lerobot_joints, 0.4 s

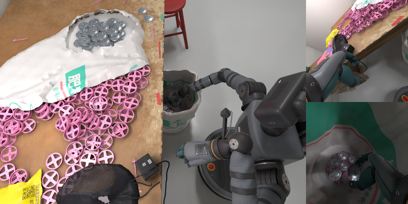R joints 10 53 -41 71 35 -38 49, 375 -397 199, -19 8 -98, 88 -43 -21, 57, tips 16 9 124, 24 81 125, 7 81 125, -10 43 56, -22 42 50. L joints 132 43 -75 117 102 -104 77, 341 103 777, 0 0 -100, -100 0 0, 42, tips 15 -18 124, 23 -75 125, 6 -75 125, -10 -40 66, -22 -39 60. Torso joints 288. Camera 431 276 1511, 7 -46 -88, -100 -4 -6
{"right_j1.pos": 10.1, "right_j2.pos": 52.9, "right_j3.pos": -40.5, "right_j4.pos": 71.3, "right_j5.pos": 35.1, "right_j6.pos": -38.2, "right_j7.pos": 49.5, "right_grip.pos": 60, "right_thumb_x.pos": 15.8, "right_thumb_y.pos": 8.9, "right_thumb_z.pos": 124.4, "right_index_x.pos": 24.1, "right_index_y.pos": 81.1, "right_index_z.pos": 125.3, "right_middle_x.pos": 6.7, "right_middle_y.pos": 81.3, "right_middle_z.pos": 125.2, "right_ring_x.pos": -9.9, "right_ring_y.pos": 43.2, "right_ring_z.pos": 55.9, "right_little_x.pos": -21.9, "right_little_y.pos": 42.0, "right_little_z.pos": 50.5, "left_j1.pos": 131.9, "left_j2.pos": 42.6, "left_j3.pos": -75.3, "left_j4.pos": 117.4, "left_j5.pos": 101.9, "left_j6.pos": -104.1, "left_j7.pos": 76.6, "left_grip.pos": 43, "left_thumb_x.pos": 14.9, "left_thumb_y.pos": -18.5, "left_thumb_z.pos": 123.8, "left_index_x.pos": 23.4, "left_index_y.pos": -75.2, "left_index_z.pos": 125.3, "left_middle_x.pos": 5.9, "left_middle_y.pos": -75.2, "left_middle_z.pos": 125.2, "left_ring_x.pos": -9.7, "left_ring_y.pos": -40.1, "left_ring_z.pos": 66.1, "left_little_x.pos": -21.5, "left_little_y.pos": -39.1, "left_little_z.pos": 59.6, "t1.pos": 288.3}

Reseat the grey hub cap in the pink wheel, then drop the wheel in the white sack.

{"right_j1.pos": 10.0, "right_j2.pos": 53.0, "right_j3.pos": -40.4, "right_j4.pos": 71.5, "right_j5.pos": 35.0, "right_j6.pos": -38.3, "right_j7.pos": 49.6, "right_grip.pos": 62, "right_thumb_x.pos": 15.8, "right_thumb_y.pos": 8.0, "right_thumb_z.pos": 124.4, "right_index_x.pos": 24.2, "right_index_y.pos": 83.0, "right_index_z.pos": 125.2, "right_middle_x.pos": 6.6, "right_middle_y.pos": 83.0, "right_middle_z.pos": 125.3, "right_ring_x.pos": -10.1, "right_ring_y.pos": 43.0, "right_ring_z.pos": 55.8, "right_little_x.pos": -21.5, "right_little_y.pos": 42.1, "right_little_z.pos": 50.4, "left_j1.pos": 131.8, "left_j2.pos": 42.7, "left_j3.pos": -75.3, "left_j4.pos": 117.5, "left_j5.pos": 101.8, "left_j6.pos": -104.1, "left_j7.pos": 76.7, "left_grip.pos": 44, "left_thumb_x.pos": 15.0, "left_thumb_y.pos": -18.2, "left_thumb_z.pos": 123.9, "left_index_x.pos": 23.4, "left_index_y.pos": -75.2, "left_index_z.pos": 125.3, "left_middle_x.pos": 5.9, "left_middle_y.pos": -75.3, "left_middle_z.pos": 125.2, "left_ring_x.pos": -9.8, "left_ring_y.pos": -40.1, "left_ring_z.pos": 65.7, "left_little_x.pos": -21.2, "left_little_y.pos": -39.1, "left_little_z.pos": 59.3, "t1.pos": 288.3}
